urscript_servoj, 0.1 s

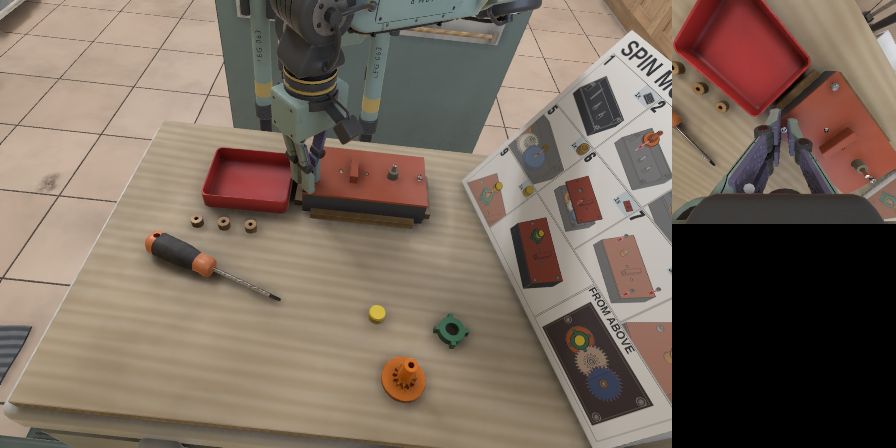R joints -77 113 70 120 60 95 -98, 592 63 82, 0 0 -100, -76 65 0, 7. Torso joints 562. Base. Camera 1032 135 516, -63 -3 -78, -14 99 7
servoj([-1.3379, 1.9688, 1.2200, 2.0958, 1.0535, 1.6524, -1.7184])
rq_move(239)
set_torso([0.562])
set_base([0.000, 0.000, 0.0000])

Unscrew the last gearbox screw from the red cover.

servoj([-1.3270, 1.9712, 1.2255, 2.0884, 1.0545, 1.6510, -2.2441])
rq_move(255)
set_base([0.000, 0.000, -0.0001])
